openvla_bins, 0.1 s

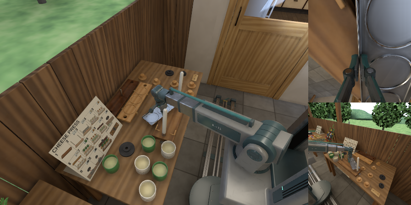R 76 91 1247, 23 70 67, -62 -42 66, 3. Base. Camera 1030, -1 -68 -73

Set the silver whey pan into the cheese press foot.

129 128 127 129 126 129 0 128 128 128
